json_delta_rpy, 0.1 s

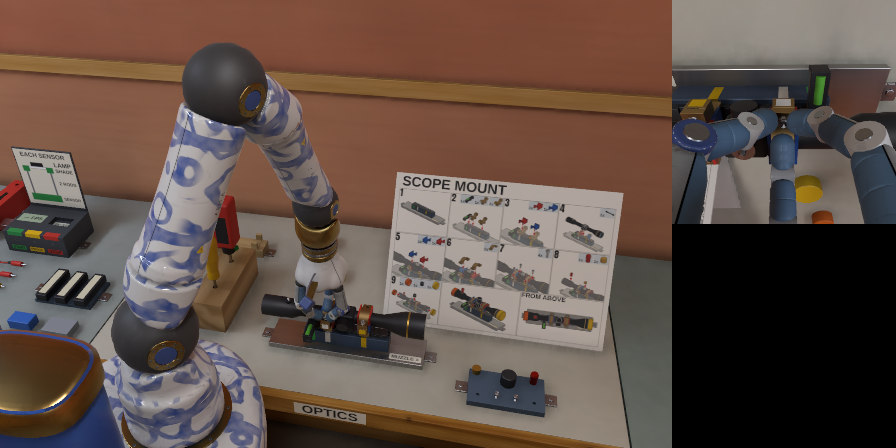R 359 -150 105, 9 0 -100, 52 86 5, 9, tips 0 -14 146, 10 5 146, -11 5 145. Base. Camera -491 -384 915, 80 19 -57, 22 -98 -3

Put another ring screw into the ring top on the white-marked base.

{"arm": {"position": {"x": 0.7, "y": 0.7, "z": 6.4}, "grip": 0.07}}
